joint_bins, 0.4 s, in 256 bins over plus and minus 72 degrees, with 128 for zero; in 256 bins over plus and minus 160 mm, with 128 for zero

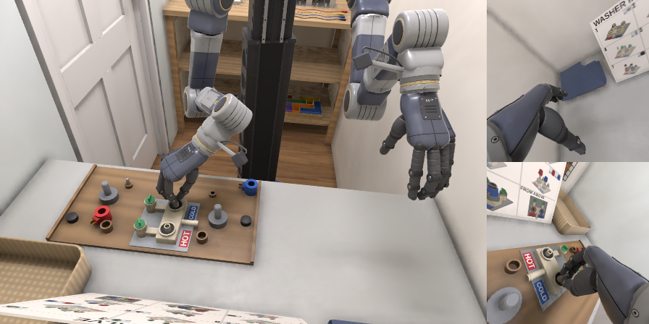R joints 43 10 -51 106 -39 -101 66, 420 -330 67, 0 -17 -99, 34 -93 16, 1, tips 15 40 124, 24 55 125, 6 56 125, -10 41 60, -22 41 54. L joints -14 51 -2 89 -7 -103 11, 582 81 256, 1 -1 -100, -100 2 -1, 96, tips 15 12 123, 21 -106 124, 4 -106 125, -13 -107 122, -28 -104 102. Torso joints 602. Base. Camera 965 -286 657, -73 15 -67, 17 99 4

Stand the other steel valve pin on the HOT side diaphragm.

129 129 129 132 129 125 125 52 128 123 129 127 131 128 128 132 128 128 128 131 128 128 130 128 128 128 128 128 128 128 255 128 128 128 128 128 128 128 128 128 128 128 128 128 128 128 128 128 128 128
